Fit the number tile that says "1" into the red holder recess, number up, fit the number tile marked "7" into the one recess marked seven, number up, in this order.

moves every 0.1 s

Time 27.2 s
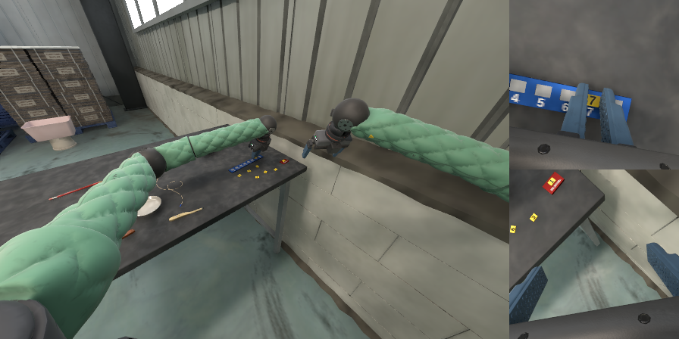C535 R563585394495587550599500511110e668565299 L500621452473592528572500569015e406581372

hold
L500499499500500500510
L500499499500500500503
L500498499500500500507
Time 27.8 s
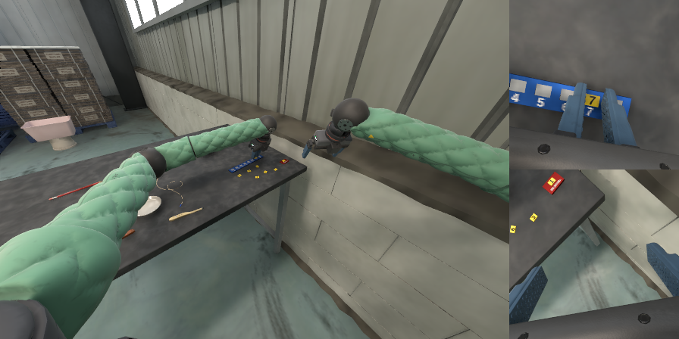C535 R563585394495587550599500511110e668565298 L501620452473592528572500569022e406581372

L500490499
L500490499
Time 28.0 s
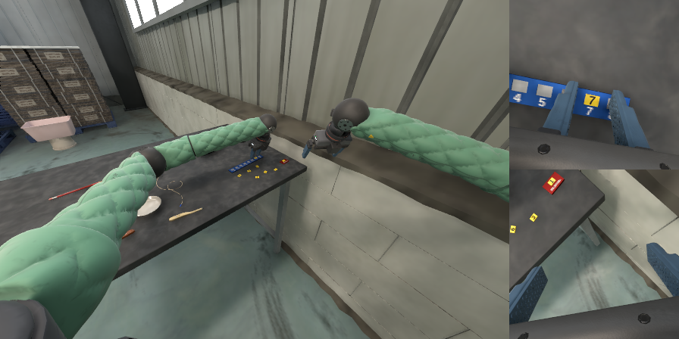C535 R563585394495587550599500511110e668565298 L501619452473592528572500569036e407580372

hold
hold
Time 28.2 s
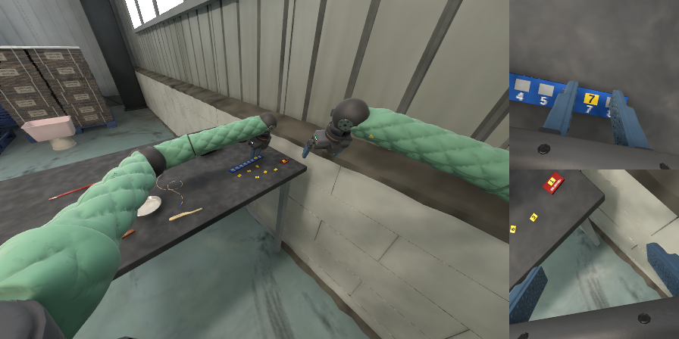C535 R563585394495587550599500511110e668565299 L500618452473592528572500569036e407580372

hold
hold
L500486497501503501540
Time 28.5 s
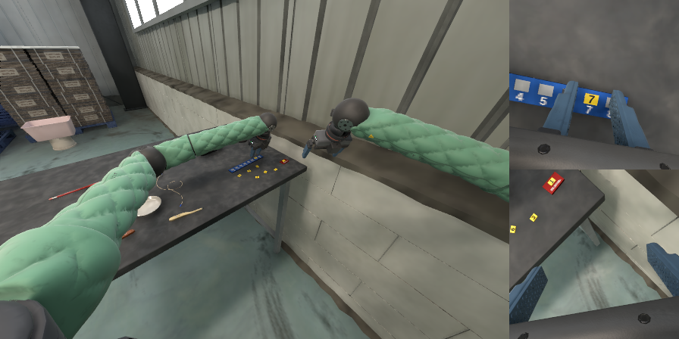C535 R563585394495587550599500511110e668565298 L500618452473592528572500569036e407580372

L500472495502507501540
L500459491503511502540
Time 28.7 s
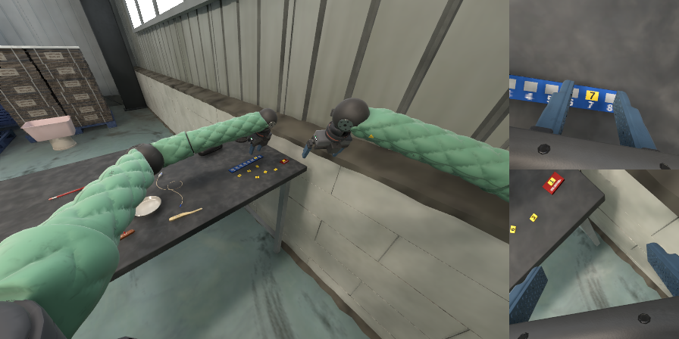C535 R563585394494587550599500511110e668565298 L500611451474591531577500564055e405577372

L500454487503513503540
L501451484504514503540
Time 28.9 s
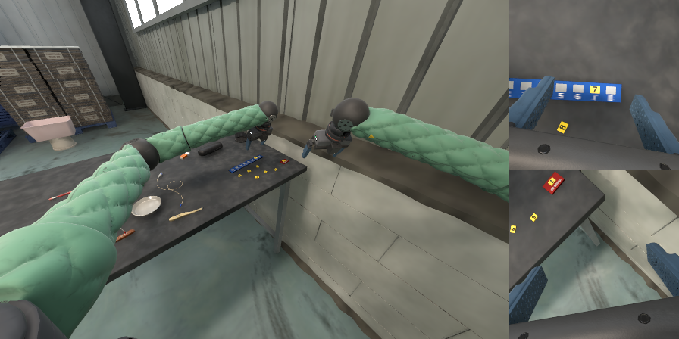C535 R563585394495587550599500511110e668565298 L501603449475590535582500558084e403573372

L501453483504513502526
L500458485503512502500e495482500
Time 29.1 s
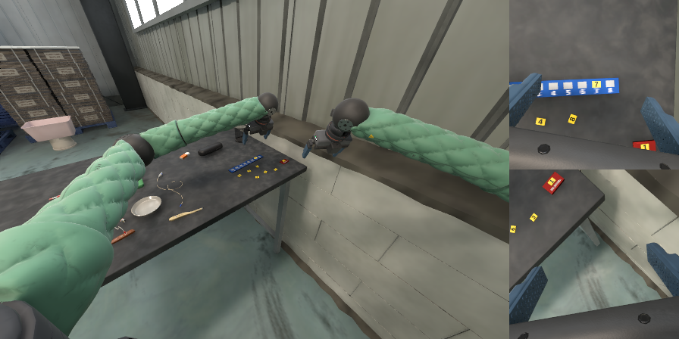C535 R563585394494587550599500511110e668565299 L501590444478588541588500547110e400568372

L500464487503510502500e496482500
L500473490502508501500
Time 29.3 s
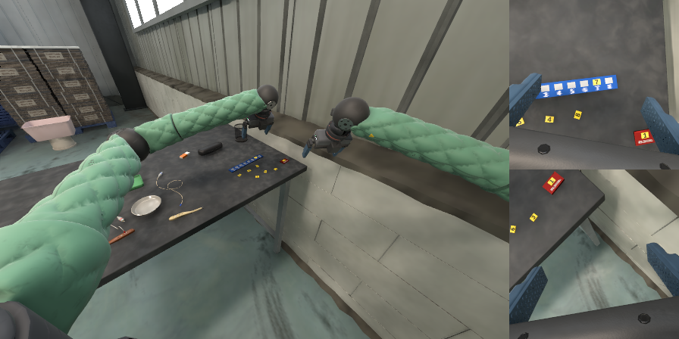C535 R563584394494587550599500511110e668564299 L501583442480587545591500541110e398563372

L500479493502506501500
L500488496
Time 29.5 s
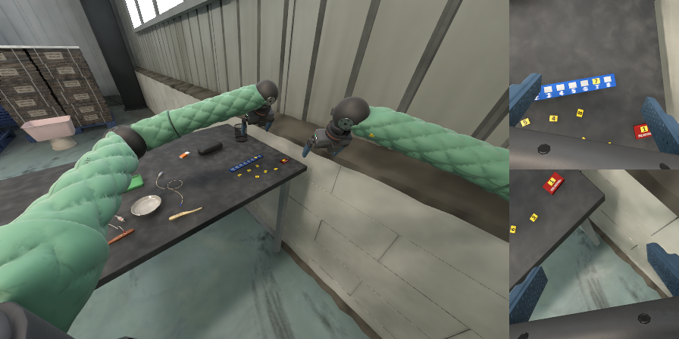C535 R563584394495587550599500511110e668564299 L501579441481586547593500538110e397561371

R500499499
hold
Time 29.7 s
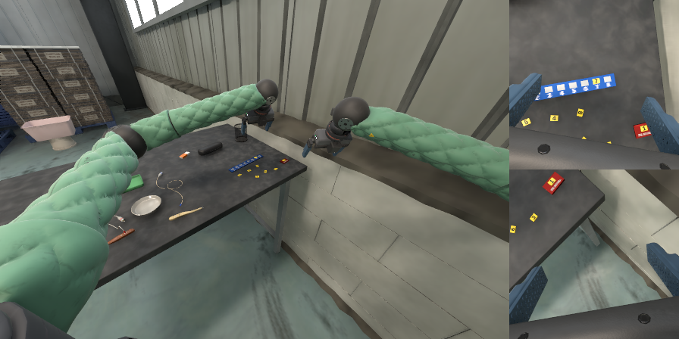C535 R564584394495587550599500511110e668564299 L501579441481586547593500538110e397560371

hold
hold
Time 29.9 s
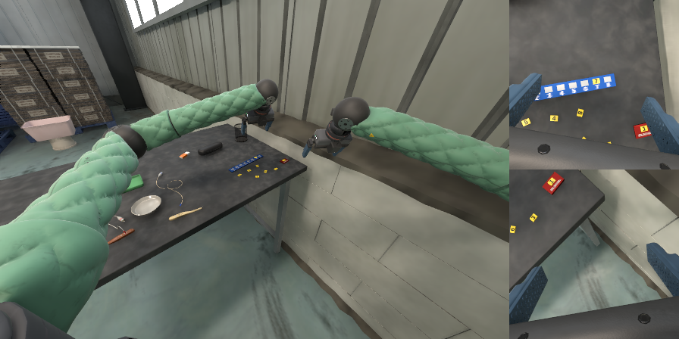C535 R564584394495587550599500511110e668564299 L501579441481586547593500538110e397560371

hold
hold
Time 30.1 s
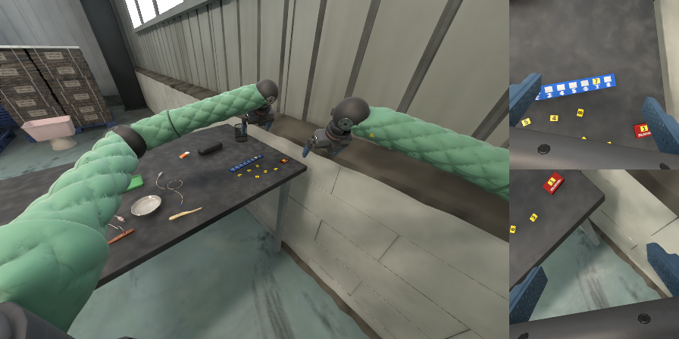C535 R564584394495587550599500511110e668564299 L501579441481586547593500538110e397560371

hold
hold
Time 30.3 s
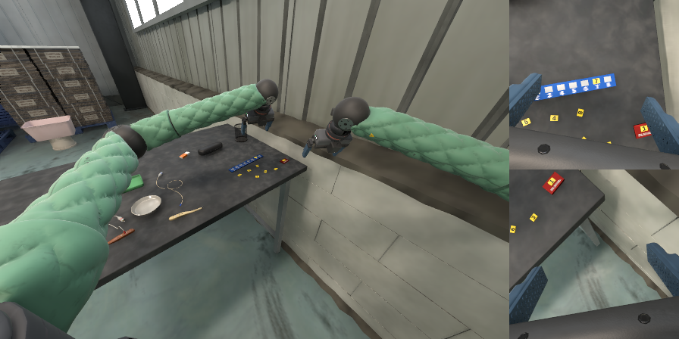C535 R564584394495587550599500511110e668564299 L501579441481586547593500538110e397560371

hold
hold
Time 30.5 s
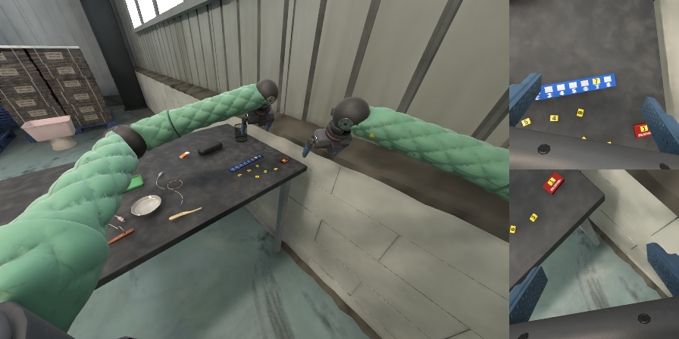C535 R564584394495587550599500511110e668564299 L501579441481586547593500538110e397560371

done
